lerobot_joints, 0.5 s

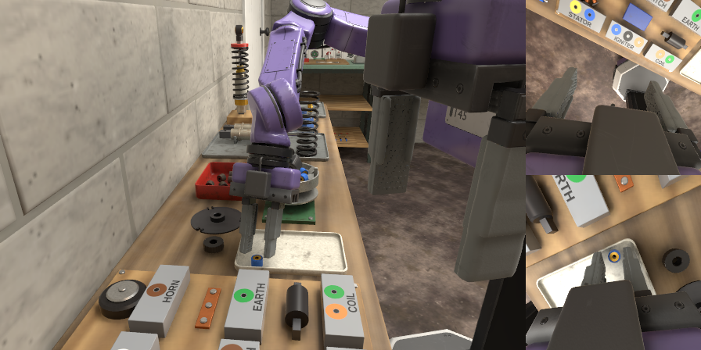R joints 107 18 63 95 -66 -54 28, 515 44 35, 19 33 -93, 86 -50 0, 27. L joints 155 60 40 106 -23 -115 71, 451 329 241, 0 1 -100, 0 -100 -1, 94. Torso joints 602. Base. Camera 592 517 352, -16 -91 -38, -98 18 -1
{"right_j1.pos": 106.9, "right_j2.pos": 17.8, "right_j3.pos": 63.2, "right_j4.pos": 95.3, "right_j5.pos": -66.0, "right_j6.pos": -53.9, "right_j7.pos": 28.4, "right_grip.pos": 29, "left_j1.pos": 155.5, "left_j2.pos": 60.0, "left_j3.pos": 40.1, "left_j4.pos": 105.6, "left_j5.pos": -23.0, "left_j6.pos": -114.7, "left_j7.pos": 70.8, "left_grip.pos": 100, "t1.pos": 602.0, "forward.pos": 0.0, "left.pos": 0.0, "turn_left.pos": 0.0}

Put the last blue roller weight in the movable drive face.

{"right_j1.pos": 106.1, "right_j2.pos": 17.5, "right_j3.pos": 62.3, "right_j4.pos": 95.1, "right_j5.pos": -67.3, "right_j6.pos": -52.5, "right_j7.pos": 28.3, "right_grip.pos": 29, "left_j1.pos": 155.5, "left_j2.pos": 60.0, "left_j3.pos": 40.1, "left_j4.pos": 105.6, "left_j5.pos": -23.0, "left_j6.pos": -114.7, "left_j7.pos": 70.8, "left_grip.pos": 100, "t1.pos": 602.1, "forward.pos": 0.0, "left.pos": 0.0, "turn_left.pos": 0.0}
